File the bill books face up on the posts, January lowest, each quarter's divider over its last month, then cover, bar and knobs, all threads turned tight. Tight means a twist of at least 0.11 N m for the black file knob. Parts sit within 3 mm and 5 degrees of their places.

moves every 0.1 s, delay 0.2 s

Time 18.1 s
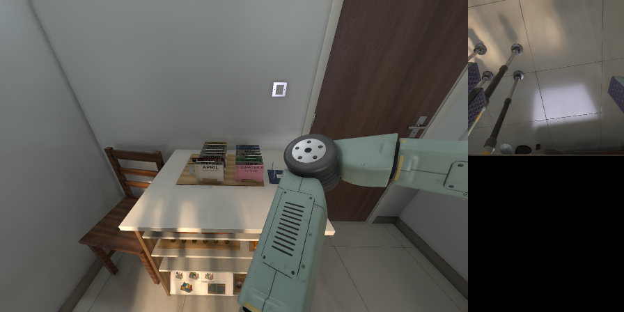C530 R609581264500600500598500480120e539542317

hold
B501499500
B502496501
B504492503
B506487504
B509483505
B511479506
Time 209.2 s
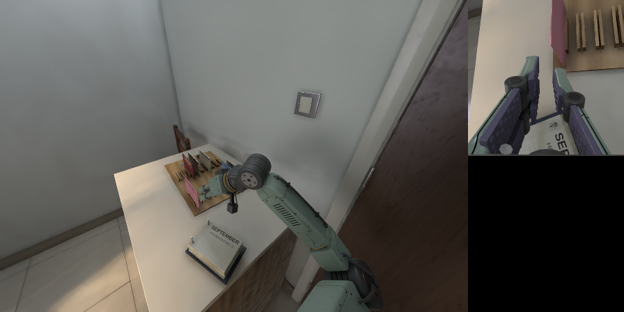C530 R471596355444569546577524559014e570610298

R491503509513502491500e497487508
R493507508510501492500
R496506505506501496500
hold
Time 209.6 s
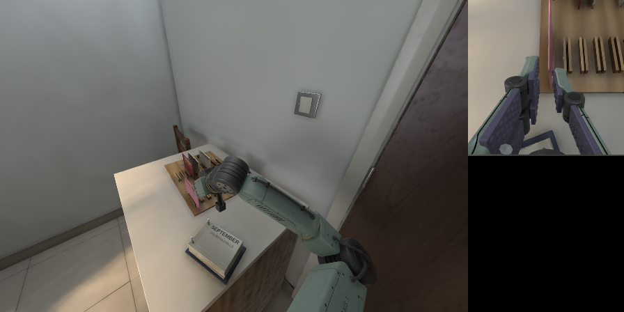C530 R467598359455566560581502559014e569605302

R500500500500500500500
hold
hold
R496512507
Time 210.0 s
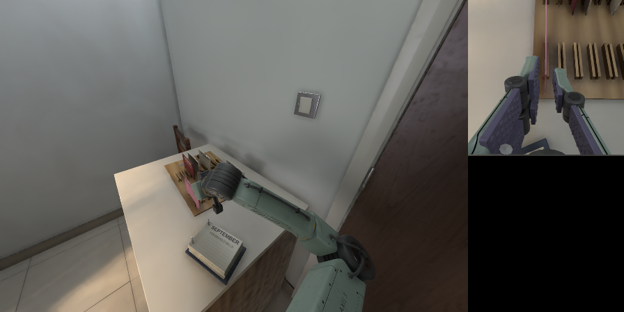C530 R466598360456566561581499559014e568605303

R492522514
R489527516
R490525514
R492518510
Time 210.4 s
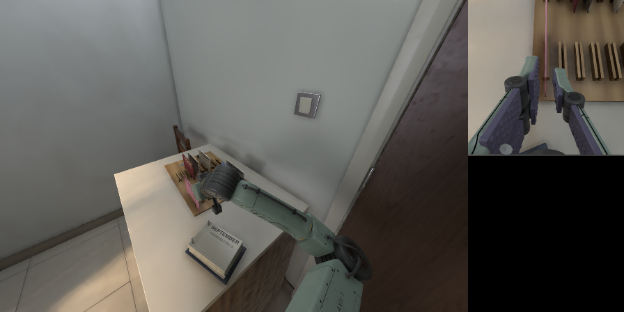C530 R464604363456566561581499559014e566609303

R496511507
R498505503
hold
hold
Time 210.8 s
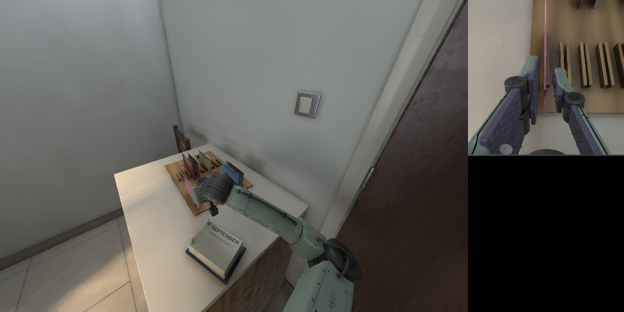C530 R462611367456566561581499559014e564612304

R500500500500500501486
Re502498499
R500500500500500500500
hold
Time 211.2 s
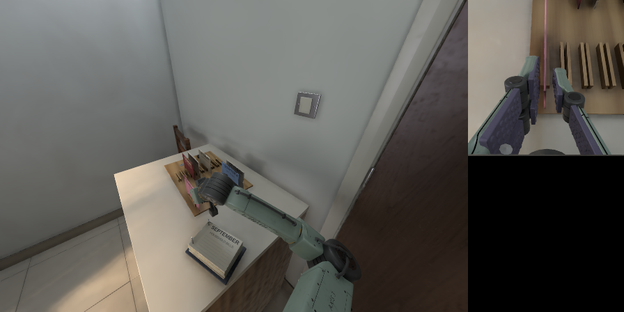C530 R461611367455565561581500559010e564613303

hold
hold
hold
hold
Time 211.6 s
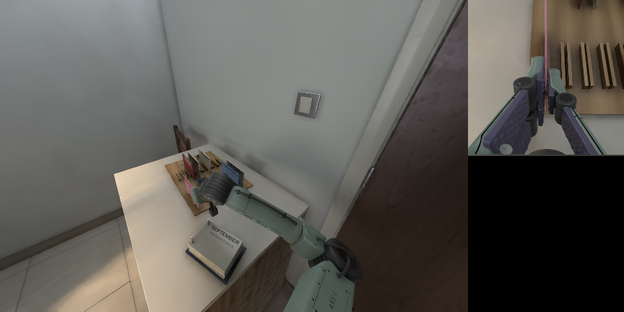C530 R461611367456566561581500559001e565612304

R501499500
R501492500
R500483500
R500471500
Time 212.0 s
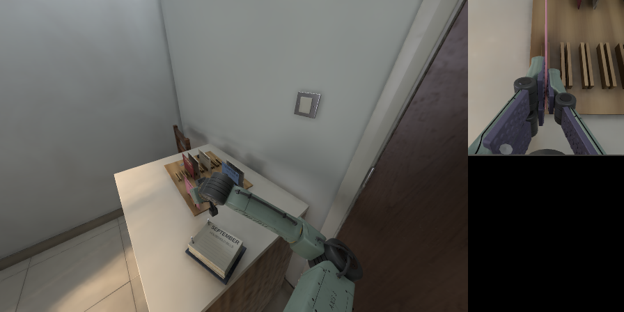C530 R461610367455566561581500559001e565611304

R500463500
R500457500e497468513
R499454500e496465513
R500453500e495466512
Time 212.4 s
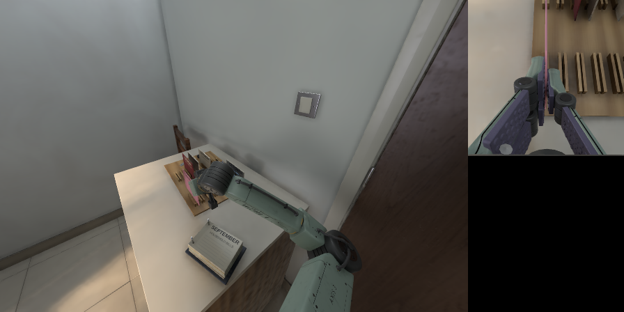C530 R462598367456566561581500559001e564601309

R499458499e494470510
R500473500
hold
hold
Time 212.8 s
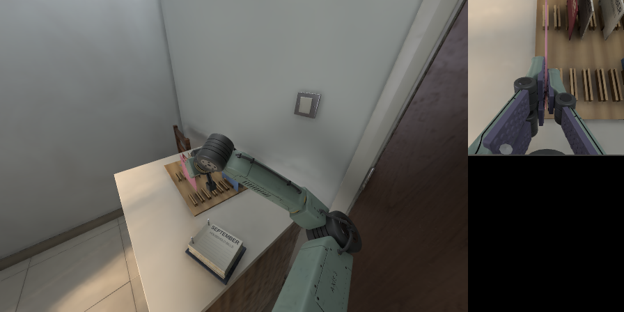C530 R461580367456566561581500559001e562589313

R500501500
R501501499499500501500
R504505496494499505500
R509509492489498510500
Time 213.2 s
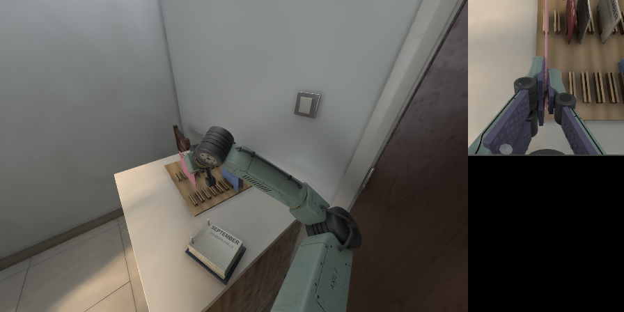C530 R461579367456566561581500559001e562590313

R513511487486498512500
R515510485486498512500
R517509482485497512500
R519507481485497512500
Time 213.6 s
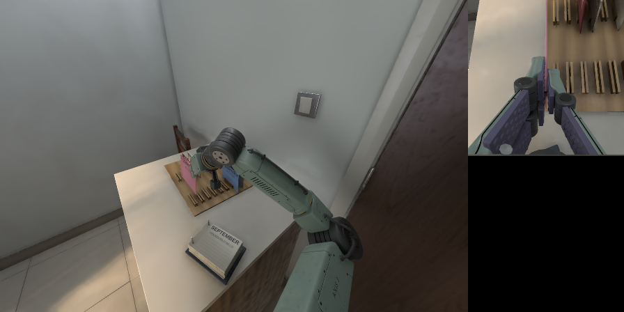C530 R465582363445567549578520559001e565600308

R521507479485497513500
R521507478486498513500
R523507477486498512500e508527475
R523506477485497512500e507525475
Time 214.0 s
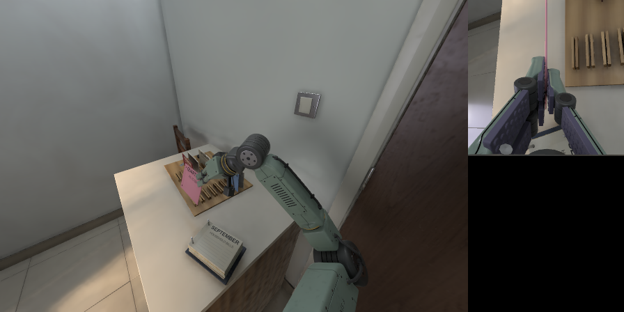C530 R475586354430564532568549554001e568614299

R524507477485497512500
R524508477485497512500
R524508477485497512500
R523510477485497512500
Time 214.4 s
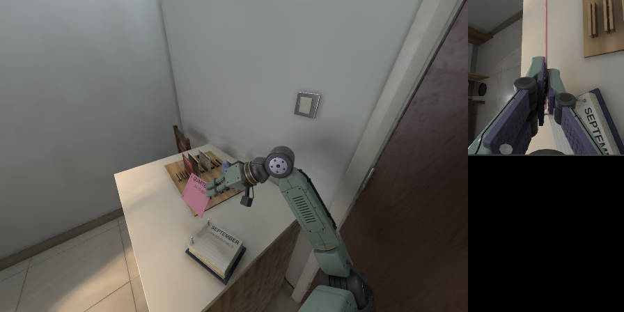C530 R483588345419556518558568545001e570625288

R522511478485498512500
R521513479485498512500
R519514481485497512500
R518516483485497512500
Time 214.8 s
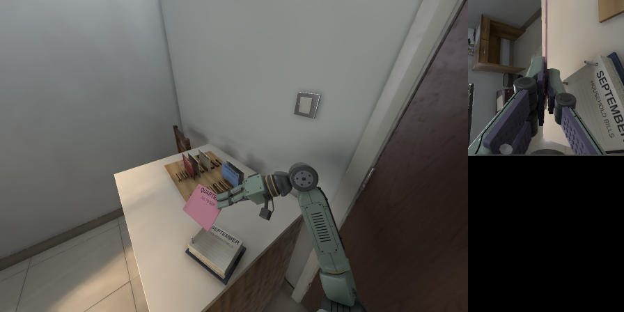C530 R493592336410543505543585531001e567638277

R516518485485497512500
R513520487486497512500e482525478
R510524490486497512500
R507526493486497511500
